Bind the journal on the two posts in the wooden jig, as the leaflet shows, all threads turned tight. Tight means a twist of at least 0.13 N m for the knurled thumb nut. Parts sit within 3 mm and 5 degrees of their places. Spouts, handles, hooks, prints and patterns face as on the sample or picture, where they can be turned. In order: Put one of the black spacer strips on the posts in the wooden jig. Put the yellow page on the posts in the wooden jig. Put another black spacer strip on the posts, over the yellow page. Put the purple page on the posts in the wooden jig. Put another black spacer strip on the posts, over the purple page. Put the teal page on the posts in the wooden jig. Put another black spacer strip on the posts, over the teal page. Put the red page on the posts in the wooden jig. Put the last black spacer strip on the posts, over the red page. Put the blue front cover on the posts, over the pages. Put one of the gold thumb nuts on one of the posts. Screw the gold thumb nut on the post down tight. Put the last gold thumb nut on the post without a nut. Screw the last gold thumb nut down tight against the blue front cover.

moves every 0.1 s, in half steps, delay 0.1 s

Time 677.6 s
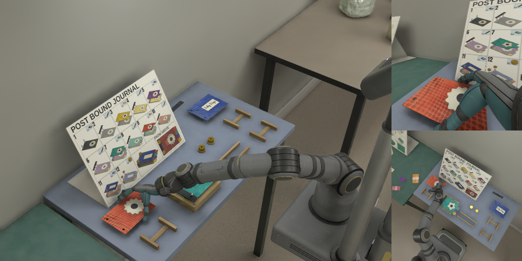C540 R461814518454571447420493560081t513482599i518593602m503596603e571749507

hold
Rt500501501i500502499m500499500
Ri500498501
Rt500501501
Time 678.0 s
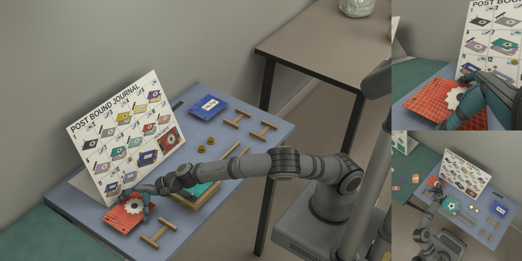C540 R461814518454571447420493560081t513483599i518592603m503594602e571749507

Rm500498501
Ri500498501
Rt500502500i500498501m500497501
hold
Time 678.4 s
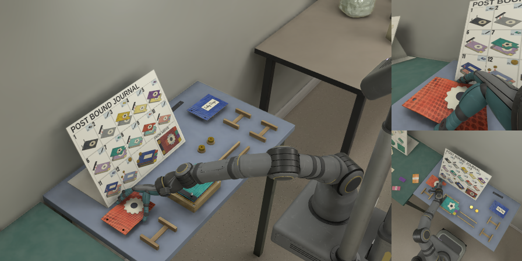C540 R461814518454571447420493560081t513483600i518590604m503594603e571749507

Rt500501500
R500492502
R502482502
R506466504
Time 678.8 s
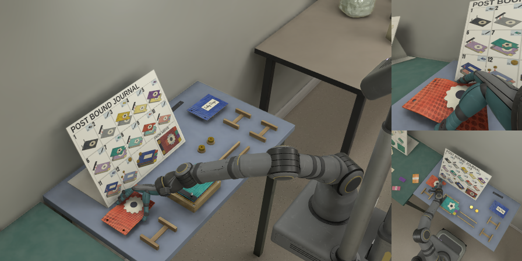C540 R461814518454571447420493560081t513484600i518589604m503593603e571749508

R516452509
R539442523500500502500
R565438540
R590446553t499500500
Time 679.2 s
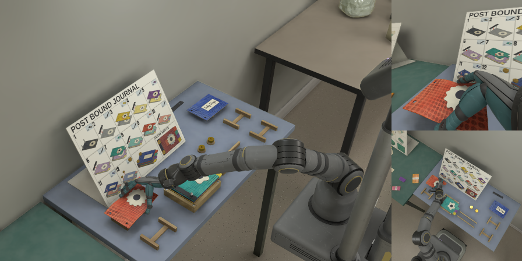C540 R465806521453571448420492560081t513484600i518589604m503593603e574743509

R606460560502502500500
R614474566
R618484568
R618492570500500500500e561450526
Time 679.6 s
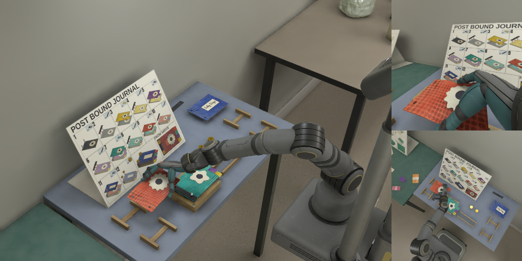C540 R483799531452571449421491561081t512484600i518589604m503593603e586730511

R618500570
R614506566t500500501
R606510560500500500500
R584516549
